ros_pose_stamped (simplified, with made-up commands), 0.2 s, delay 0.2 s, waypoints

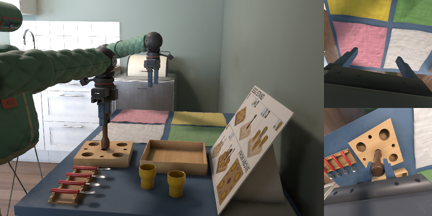R 562 -79 137, 0 0 -100, 1 100 0, 31. L 606 445 200, 0 0 -100, 0 -100 0, 110. Base. Camera 975 -1058 419, -20 95 -22, 98 21 2
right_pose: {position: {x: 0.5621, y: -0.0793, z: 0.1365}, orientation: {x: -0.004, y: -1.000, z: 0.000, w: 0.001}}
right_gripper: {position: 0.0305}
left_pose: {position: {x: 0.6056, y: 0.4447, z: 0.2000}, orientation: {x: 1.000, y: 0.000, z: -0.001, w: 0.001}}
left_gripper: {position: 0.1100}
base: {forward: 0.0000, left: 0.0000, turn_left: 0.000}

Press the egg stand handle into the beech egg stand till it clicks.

right_pose: {position: {x: 0.5621, y: -0.0793, z: 0.1345}, orientation: {x: 0.000, y: -1.000, z: 0.001, w: 0.001}}
right_gripper: {position: 0.0003}
left_pose: {position: {x: 0.6054, y: 0.4445, z: 0.2003}, orientation: {x: 1.000, y: 0.000, z: 0.000, w: 0.000}}
base: {forward: 0.0001, left: 0.0005, turn_left: 0.000}
